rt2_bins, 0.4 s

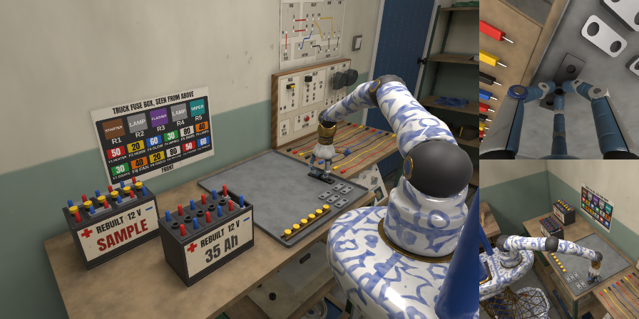R 556 -341 25, 2 1 -100, -1 100 1, 15, tips 0 -15 145, 13 7 144, -14 9 145. Base. Camera -104 615 666, 71 -55 -45, -63 -77 -4

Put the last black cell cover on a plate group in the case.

0 128 128 143 128 128 128 255 128 124 130 133 131 131 123 130 131 128 128 128
